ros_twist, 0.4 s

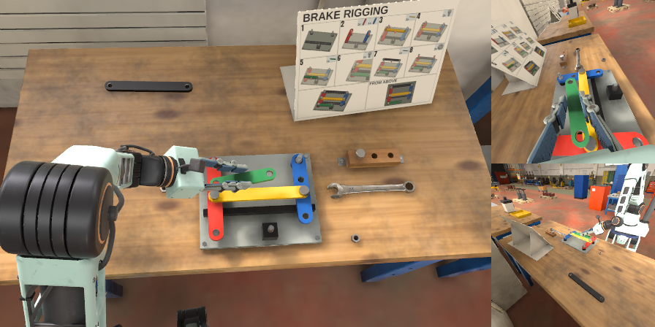R 400 -328 967, -1 -83 -56, -100 1 -1, 29. Base. Camera 76 -222 1812, 38 -14 -91, -23 -97 5

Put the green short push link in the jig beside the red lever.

twist: {linear: {x: -0.213, y: 0.043, z: -0.013}, angular: {x: 0.00, y: 0.00, z: -0.29}}
gripper: {position: 0.000}
cmd_vel: {linear: {x: 0.000, y: 0.000}, angular: {z: 0.000}}
